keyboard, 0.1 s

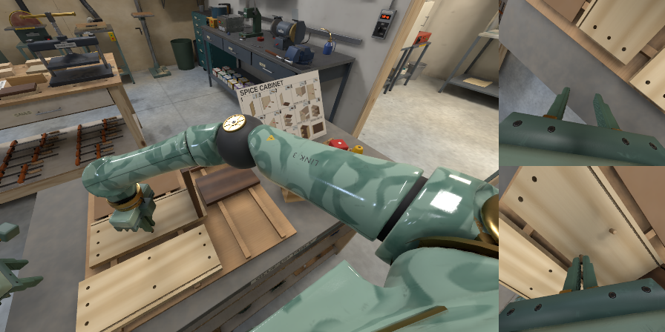R -284 499 262, 1 100 -1, 3 1 100, 6. L -504 476 134, -17 93 33, 78 33 -53, 45. Base. Head -30 45. Camera 1429, 0 71 71, 100 0 0

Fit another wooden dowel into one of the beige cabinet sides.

R> d1 f1 x6
